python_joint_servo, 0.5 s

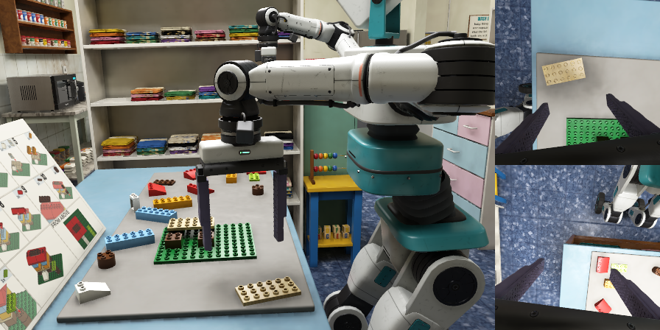R joints -7 114 30 112 -59 100 -147, 341 -377 1080, 0 0 -100, 0 100 0, 128. L joints 125 76 -123 108 -82 88 135, 403 409 926, 1 0 -100, 96 27 0, 112. Torso joints 321. Base. Camera 369 1077 1222, 3 -97 -25, -100 -3 -3
right.servo_j([-0.125, 1.986, 0.525, 1.954, -1.035, 1.744, -2.572])
right.gripper.move(0.128)
left.servo_j([2.180, 1.333, -2.145, 1.883, -1.436, 1.543, 2.348])
left.gripper.move(0.112)
torso.move(0.321)
base.move(0.000, 0.000, 0.000)

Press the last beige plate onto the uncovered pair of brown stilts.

right.servo_j([-0.125, 1.987, 0.525, 1.954, -1.036, 1.743, -2.572])
left.servo_j([2.180, 1.557, -2.136, 1.897, -1.550, 1.611, 2.238])
